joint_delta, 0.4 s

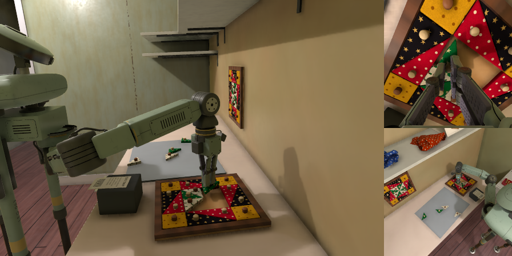R joints 62 106 -78 88 -74 102 -9, 739 -140 60, 0 0 -100, 63 -78 0, 8. Torso joints 518. Base. Camera 668 -890 426, 4 97 -25, 100 -5 -4

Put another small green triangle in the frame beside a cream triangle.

R503487489515490486506501 B500500500
